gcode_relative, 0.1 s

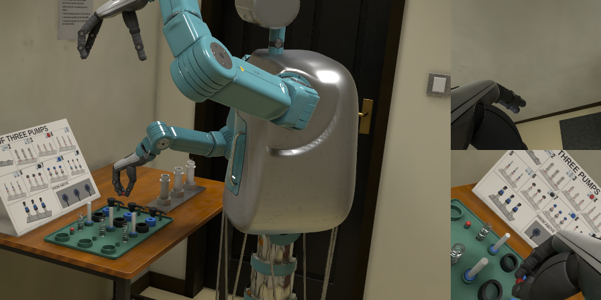R 421 -309 115, 1 0 -100, 87 -49 0, 3, tips 14 38 124, 21 58 125, 4 53 124. L 433 224 605, 0 0 -100, -100 0 0, 96, tips 15 12 123, 21 -106 124, 4 -106 125. Base. Camera 357 1534 761, -13 -96 -26, -99 11 7

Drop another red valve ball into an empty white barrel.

T1 G91 G1 X-13.1 Y-19.7 Z2.8 A0.0 B0.0 C0.0 S0.0
